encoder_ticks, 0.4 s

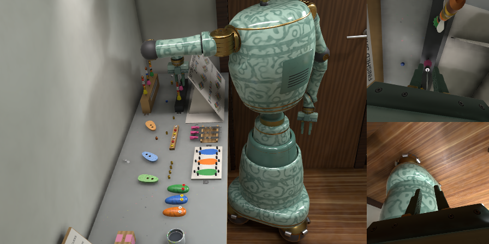R joints 6 36 -79 45 -81 26 -155, 52 -325 470, -23 30 -93, -80 -60 1, 30. L joints 96 57 -113 114 103 -82 45, 416 278 890, 0 1 -100, -61 -79 -1, 23. Torso joints 340. Base. Camera -1175 1123 1866, 73 -38 -56, -53 -84 -11
2122,2457,1150,2562,1123,2348,281,30,3146,2699,760,3347,3221,1115,2554,23,340,0,0,2048

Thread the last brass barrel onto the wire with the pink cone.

2122,2457,1150,2561,1123,2349,279,30,3253,2711,787,3367,3363,1007,2574,23,340,0,0,2048
